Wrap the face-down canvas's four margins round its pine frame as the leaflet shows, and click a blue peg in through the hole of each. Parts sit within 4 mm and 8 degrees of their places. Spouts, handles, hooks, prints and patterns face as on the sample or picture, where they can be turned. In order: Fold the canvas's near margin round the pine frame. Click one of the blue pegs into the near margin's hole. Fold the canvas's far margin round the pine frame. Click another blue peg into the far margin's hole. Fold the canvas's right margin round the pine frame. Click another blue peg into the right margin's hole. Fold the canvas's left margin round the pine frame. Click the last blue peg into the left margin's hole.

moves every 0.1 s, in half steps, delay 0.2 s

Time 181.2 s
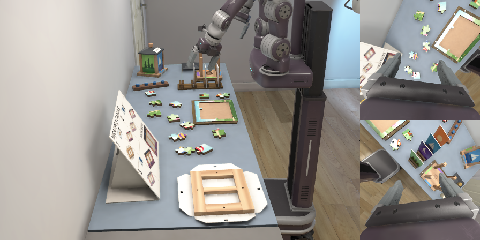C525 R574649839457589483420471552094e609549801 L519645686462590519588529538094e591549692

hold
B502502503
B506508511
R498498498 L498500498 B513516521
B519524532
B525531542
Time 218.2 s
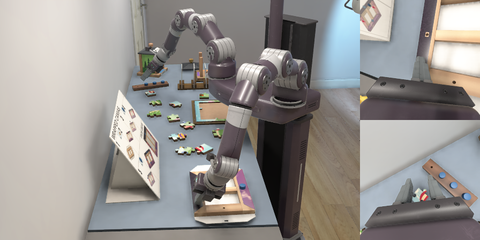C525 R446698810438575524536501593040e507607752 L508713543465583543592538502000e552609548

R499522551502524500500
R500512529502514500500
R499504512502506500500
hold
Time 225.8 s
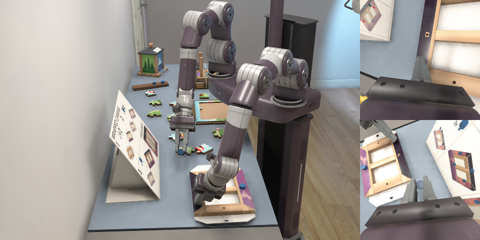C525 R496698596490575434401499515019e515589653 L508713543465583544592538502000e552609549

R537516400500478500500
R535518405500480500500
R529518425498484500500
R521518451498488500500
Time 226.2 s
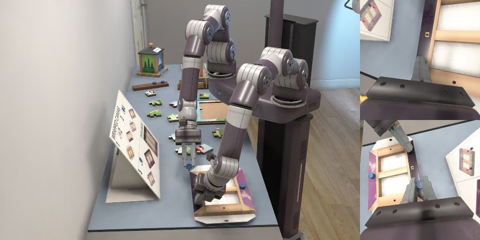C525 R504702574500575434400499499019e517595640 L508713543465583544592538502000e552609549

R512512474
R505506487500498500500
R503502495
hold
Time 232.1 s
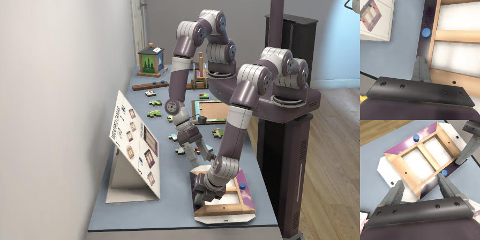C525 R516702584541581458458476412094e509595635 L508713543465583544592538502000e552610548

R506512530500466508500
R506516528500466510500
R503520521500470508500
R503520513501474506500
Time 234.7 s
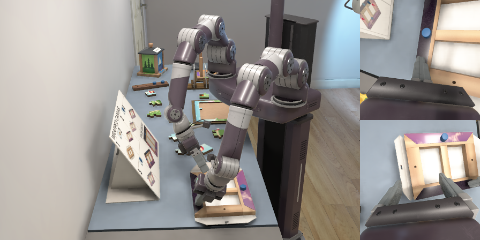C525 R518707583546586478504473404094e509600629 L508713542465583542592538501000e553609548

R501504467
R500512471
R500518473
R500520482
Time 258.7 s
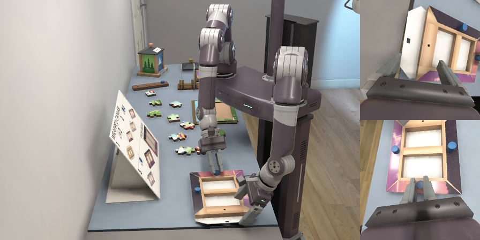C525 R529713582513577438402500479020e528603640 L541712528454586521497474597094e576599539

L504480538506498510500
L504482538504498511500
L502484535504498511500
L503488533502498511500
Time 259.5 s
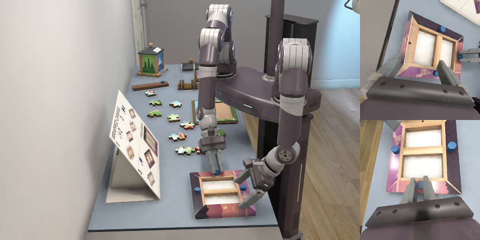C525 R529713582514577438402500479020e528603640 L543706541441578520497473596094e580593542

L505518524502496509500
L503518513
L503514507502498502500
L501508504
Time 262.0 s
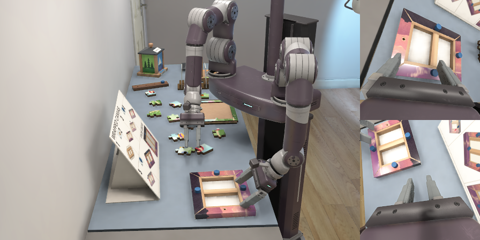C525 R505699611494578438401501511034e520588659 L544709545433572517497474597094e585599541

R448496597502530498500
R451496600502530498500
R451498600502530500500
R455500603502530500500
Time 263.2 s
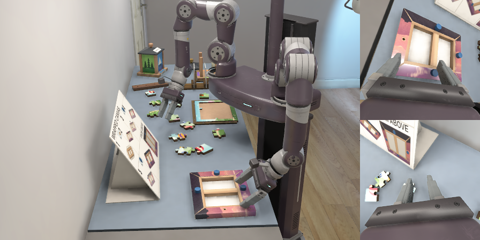C525 R476698677458579454429503570037e509584699 L544709545433572517497475597094e585599541

R473502611502534498500
R476504609502532498500
R477504612502534498500
R479504612502534498500
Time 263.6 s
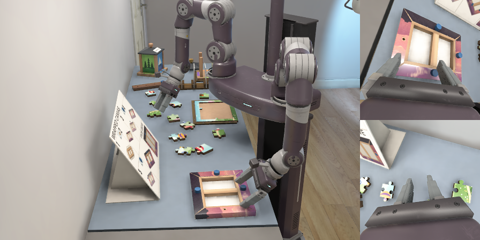C525 R470699701449579466448504585037e510585711 L544709545433572517497475597094e585599541

R481504615502534498500
R483504613502534498500
R485504613502534498503
R487502614502536498500
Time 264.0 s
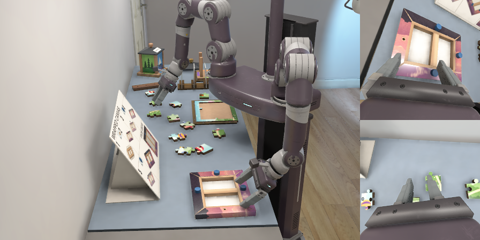C525 R465699725443580480471504596037e511587722 L544709545433572517497475597094e585599541

R489502614502536498500
R493504615502536498500
R495504614502536498500
R497502616502536498500
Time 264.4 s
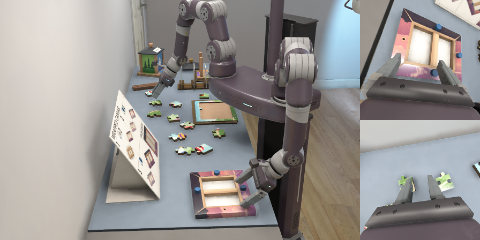C525 R463700750441581495496503600040e512589730 L544709545433573517497475597094e585599541

R497502614502538498500
R499502615502538498500
R503502613502538498500
R505500614502538498500
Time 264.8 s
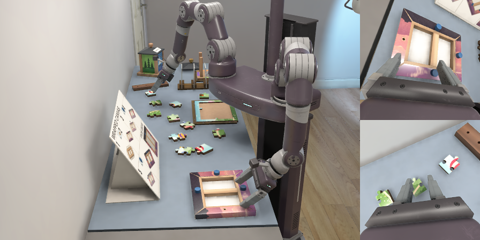C525 R462701775443581511523503597040e512593738 L544709545433573517497475597094e585599541

R507500614502538498500
R510500613502538498500
R512502611502538498500
R513500607502536498500
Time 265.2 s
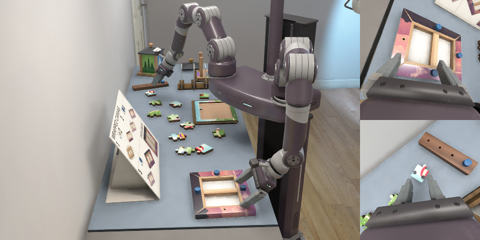C525 R463702799449582526548502588040e512598746 L544709545433573517497475597094e585599541

R516500602502534498500
R516502592502532498500
R516504584502530498500
R515508569502526498500
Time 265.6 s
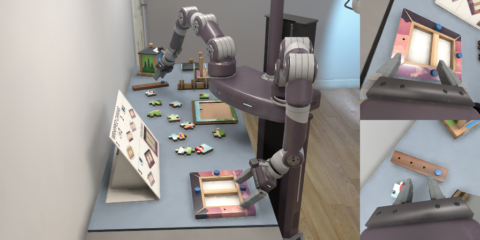C525 R466702821458582538569501573040e511604755 L544709545433573517497475597094e585599541

R513510552502520498500
R508508530502512498500
R505502513502506500500
hold
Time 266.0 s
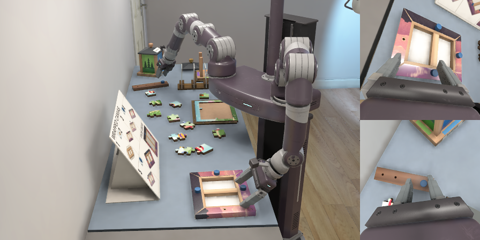C525 R469704835466582545580500560040e511612759 L544709545433573517497475597094e585599541

R500498500502502500500
hold
hold
hold
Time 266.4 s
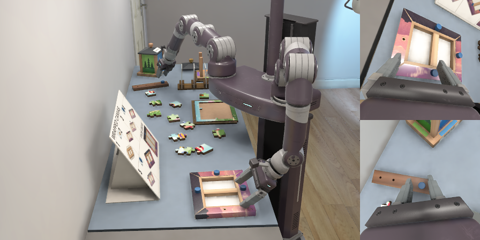C525 R469705836466582546581500559040e511614759 L544709545433573517497475597094e585599541

hold
R503496497
hold
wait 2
R503510497
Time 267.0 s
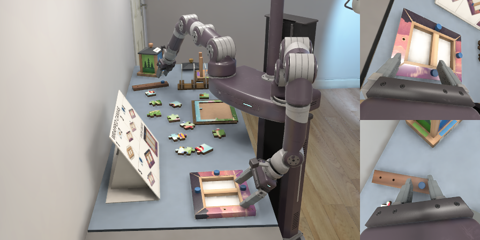C525 R469704836467582547581500559040e511614759 L544709545433573517497475597094e585599541

R503522497
R502526498
R502522500
R502520498
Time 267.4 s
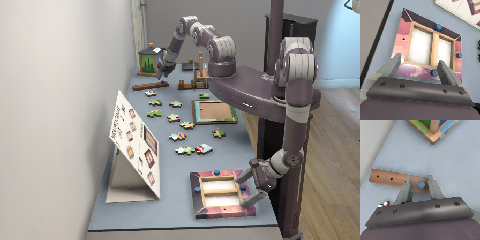C525 R470708835467582546581500559040e511616759 L544709545433573517497475597094e585599541

R500516498
R500508498
hold
hold
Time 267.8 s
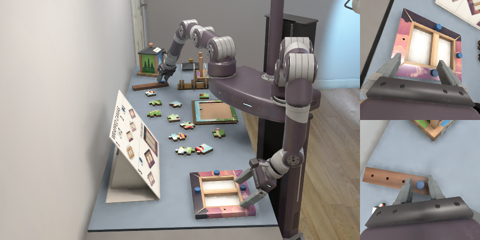C525 R470713835467582546581500559040e511620760 L544709545433573517497475597094e585599541

R500498498500500500460
hold
hold
hold
hold
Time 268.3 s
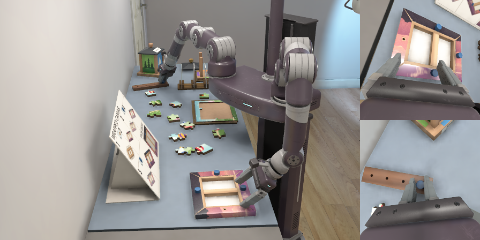C525 R470713836467582546581500559020e511621760 L544709545433573517497475597094e585599541

hold
R500480498
R501462494500498500500
R495458476500492500500
R489462457500484500500
R487468440500478500500
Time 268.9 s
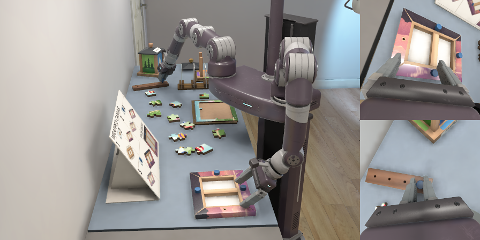C525 R470709835466582546581500559020e511617760 L544709545433573517497475597094e585599541

R487474428500474500500
R486478415500472500500
R486480405498470502500
R489480395498466502500
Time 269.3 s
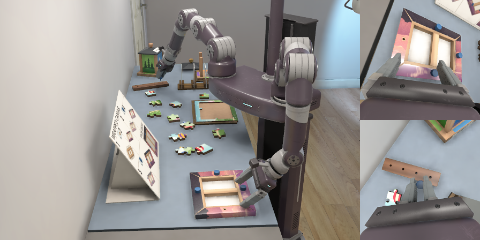C525 R467702824460582541571499570020e511605756 L544709545433573517497475597094e585600541

R490482387498464500500
R491484383498464500500
R493486382498464500500
R497488383498464502500
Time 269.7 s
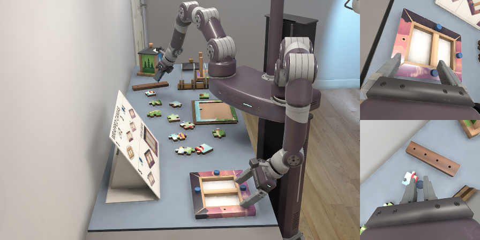C525 R464698803452582531553499585020e512596748 L544709545433573517497475597094e585599541

R498488381498464502500
R500490381498464500500
R502492382498464500500
R506492382498464502500
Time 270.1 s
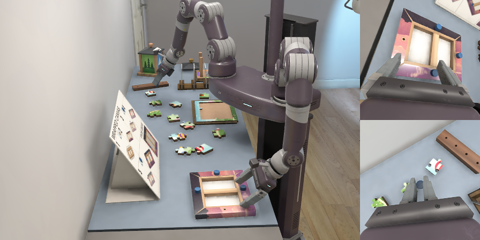C525 R463695778445582518530499596020e513588738 L544709545433573517497475597094e585599541

R506492380498464502500
R508494381498466500500
R510496381498466500500
R511496384498466502500
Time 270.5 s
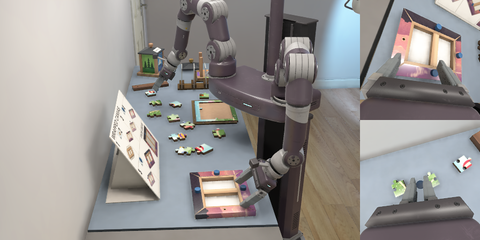C525 R464694753443582503504499600020e514583728 L544709545433573517497475597094e585599541

R514496382498466502500
R515496385498466500500
R516498383498466500500
R517498385498468500500
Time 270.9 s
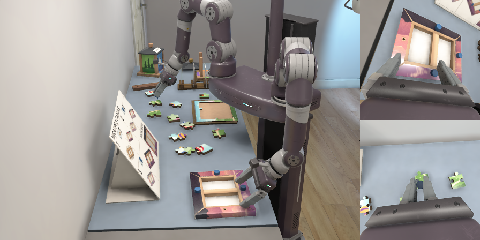C525 R467693728444582489480499598020e514580719 L544709545433573517497475597094e585599541

R519498385498470500500
R521500386498468502500
R521500386498468502500
R523500386498470500500
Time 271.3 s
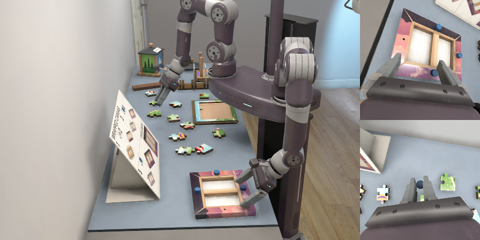C525 R470693704448582477458499591020e514578707 L544709545433573517497475597094e585599541

R525500387498470500500
R527502387498470500500
R527502389498470500500
R528502392498470502500
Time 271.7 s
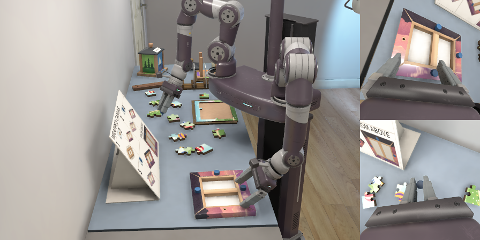C525 R475693679455582466439499579020e515578695 L544709545433572517497475597094e585599541

R529502390498470502500
R531502390496472499500
R533502390496472499500
R532502392498472500500
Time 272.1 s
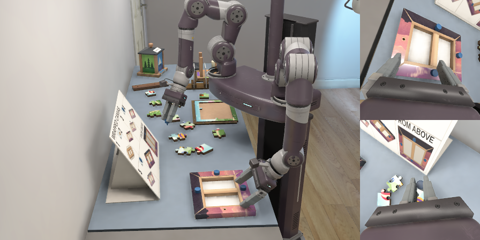C525 R481694655463582457424499565020e516579682 L544709545433572517497475597094e585599541

R533504390498472500500
R534506391498472498500
R536504391498472500500
R536504393498472500500
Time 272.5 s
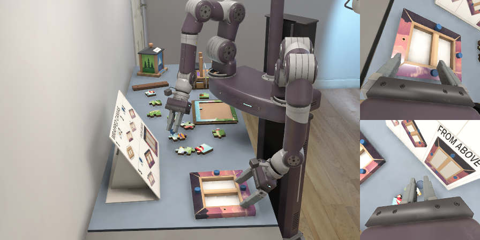C525 R487695632472582450412499548020e519581671 L544709545433572517497475597094e585599541

R538504394498474500500
R538504396498474500500
R539506396498474500500
R541506397498474498500
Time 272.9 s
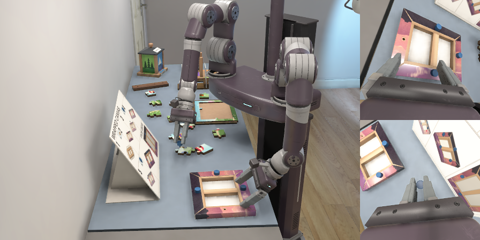C525 R495696608482582446405499530020e520584659 L544709545433572517497475597094e585599541

R542506395498474498500
R541506397498476500500
R543508397498476500500
R545508399498478500500
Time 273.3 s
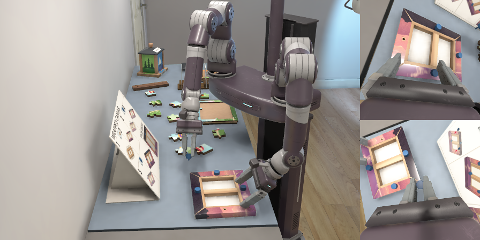C525 R504698586493583444401500512020e521588646 L544709545433572517497475597094e585599541

R547508400498478500500
R548508402498476500500
R550508405498478500500
R552510403498478500500
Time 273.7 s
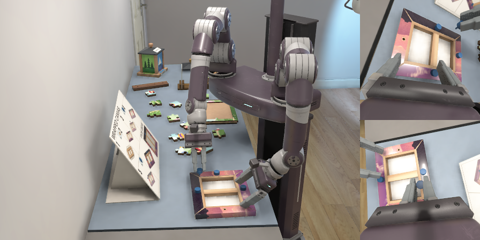C525 R513700563503582443400500495020e523593630 L544709545433572517497475597094e585599541

R549514408498480500500
R540516429498484500500
R528514455498488500500
R516508475
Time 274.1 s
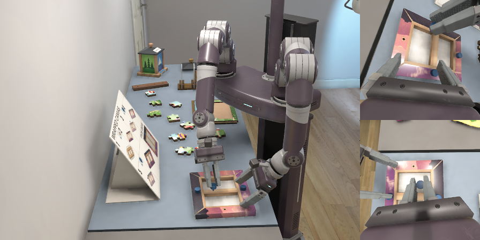C525 R524703543512582445402500479020e526600616 L544709545433572517497474597094e585599541

R509506488
R505502495500498500500
R502500498
hold
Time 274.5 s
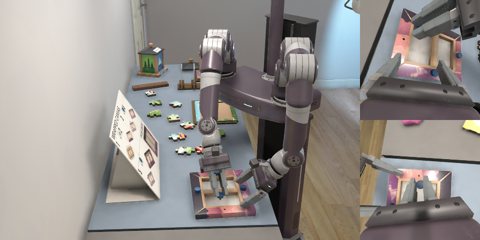C525 R528705536515582445404500474020e528605612 L544709545433572517497474597094e585599541

hold
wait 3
R501500504
R501500506
hold
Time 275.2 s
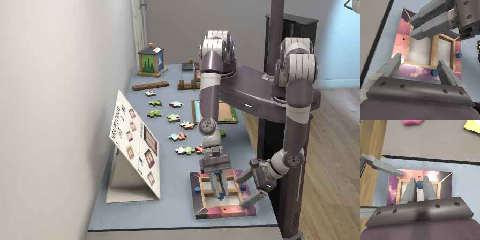C525 R529705536515582445404500473020e528605612 L544709545433572517497474597094e585599541

R500498502
hold
R500500500
R505504487
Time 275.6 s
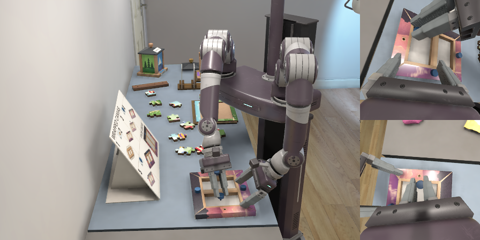C525 R529706536515582445404500473020e528605612 L544709545433572517497474597094e585599541

R512508472
R513512468
R510514474
R505516485
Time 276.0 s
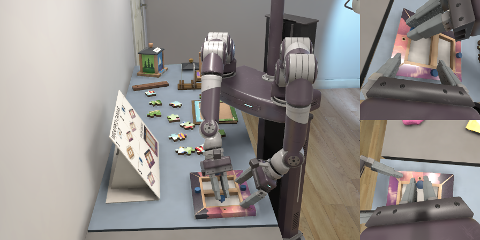C525 R530707533515582445404500473020e528608610 L544709545433572517497474597094e585599541

R503516495
R502516500
R500520502
R500524500
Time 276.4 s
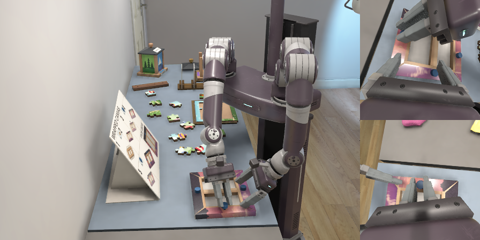C525 R531710529515582445404500473020e529613608 L544709545433572517497474597094e585599541

R500528500
hold
hold
R500508502
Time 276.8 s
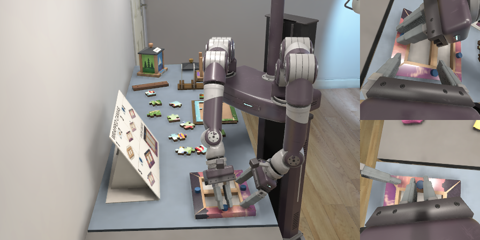C525 R531712529516582445404500473020e529615608 L544709545433572517497475597094e585600541

R500498502
R500496500
hold
hold
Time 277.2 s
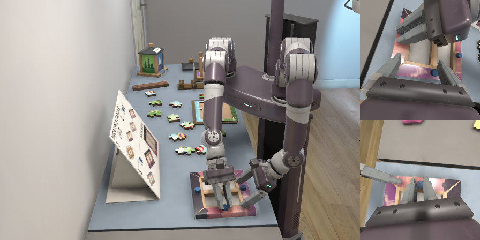C525 R532713529515582445404500473020e529615608 L544709545433572517497474597094e585599541

hold
R500498500498500500514
hold
hold
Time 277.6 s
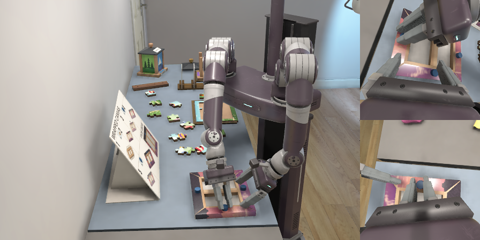C525 R532713529515582445404500473020e529615608 L544709545433572517497474597094e585599541

hold
R499496504 L499504504
R499482504 L499488504
R499466504500500500504 L501470504
R494450509 L508452502
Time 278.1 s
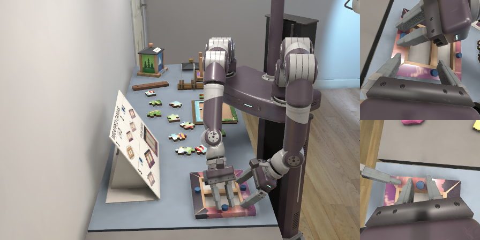C525 R531712529516582445404500473034e529615608 L544709545433572517497474597094e585599541

R486444517500500500513 L518442502
R472444525 L533440499
R460444532500500500513 L548442498
R455448535 L554446496
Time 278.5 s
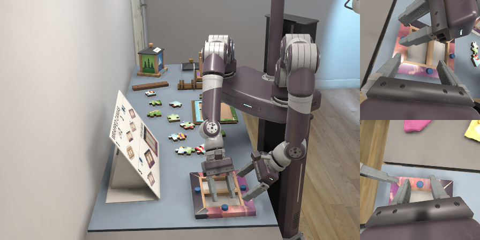C525 R530703530516582444404500473051e528606610 L546701545434573518496473596094e587590544

R457450536502500500506 L556448496
R464458531 L548456498
R474470523 L533468499
R485484513 L516484500
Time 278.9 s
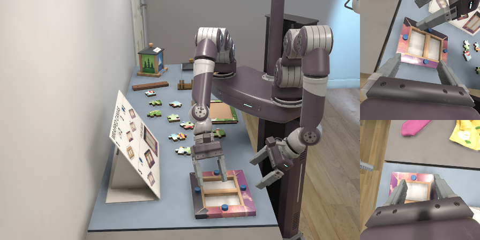C525 R520691536515582445404500473070e523594616 L557689544434573518496473596094e597580549

hold
hold
L502498502
hold
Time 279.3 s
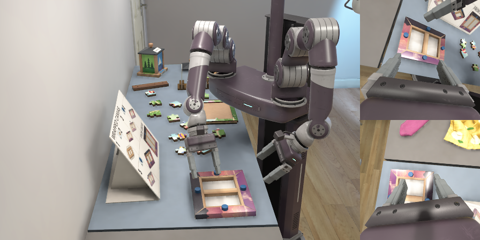C525 R517687539515582445404500473070e521591618 L561685544434573518496472596094e600576551

hold
hold
hold
hold
